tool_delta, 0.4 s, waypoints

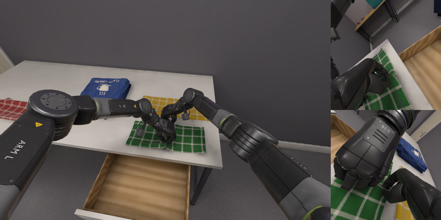R 18 623 519, 0 100 0, -98 0 22, 0, tips 16 43 122, 20 58 125, 4 57 125, -13 53 122, -27 55 110. L 2 622 413, 0 100 1, -99 0 12, 1, tips 16 -42 122, 21 -58 124, 5 -58 124, -13 -55 122, -28 -56 109. Base. Head -3 45. Camera 1484, 0 71 71, 100 0 0

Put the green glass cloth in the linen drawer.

R501499338500500500499t500510496i500491497m500495498r500500500l500499500 L501500339500501500499t500492497i500506498m500503499r500501500l500499500 B500500500
